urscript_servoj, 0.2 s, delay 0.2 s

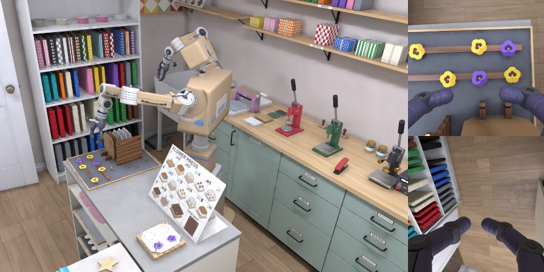R joints 148 22 -116 114 -71 22 38, 418 -205 1192, 42 -8 -90, -68 63 -37, 12, tips 0 -14 146, 0 14 146. L joints 118 48 -124 85 -79 -1 -88, 459 497 1024, 18 29 -94, 86 -52 1, 49, tips 0 33 131, 0 -32 131. Torso joints 548. Base. Camera -703 1907 2031, 30 -83 -48, -93 -36 5
servoj([2.5772, 0.3791, -2.0235, 1.9886, -1.2324, 0.3772, 0.6570]) # right
rq_move(231) # right
set_thumb([0.000, -0.014, 0.146]) # right
set_index([0.000, 0.014, 0.146]) # right
servoj([2.0600, 0.8448, -2.1721, 1.4898, -1.3712, -0.0204, -1.5301]) # left
rq_move(157) # left
set_thumb([0.000, 0.033, 0.131]) # left
set_index([0.000, -0.032, 0.131]) # left
set_torso([0.548])
set_base([0.000, 0.000, 0.0000])

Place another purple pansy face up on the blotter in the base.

servoj([2.5742, 0.3770, -2.0259, 1.9830, -1.2316, 0.3765, 0.6533]) # right
set_index([0.000, 0.015, 0.146]) # right
servoj([1.9576, 0.8419, -2.1778, 1.4815, -1.2862, -0.0734, -1.5102]) # left
rq_move(156) # left
set_base([0.000, 0.000, 0.0001])
